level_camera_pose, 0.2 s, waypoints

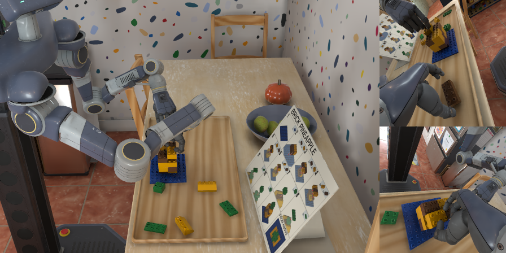R -78 891 1256, -4 100 0, -73 -3 69, 16, tips 17 25 107, 17 67 108, 6 45 63, -10 43 56, -22 42 51. L -127 944 1485, 0 100 0, -37 0 93, 83, tips 15 2 124, 24 -96 125, 6 -96 125, -10 -40 66, -21 -39 60. Base. Camera 1734, -1 54 84, 100 2 0
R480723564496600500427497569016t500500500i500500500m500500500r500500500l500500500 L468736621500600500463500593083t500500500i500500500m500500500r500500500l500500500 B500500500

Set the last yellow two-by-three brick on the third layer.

R480725564496600500427497569001t500506498i501493497l501499501
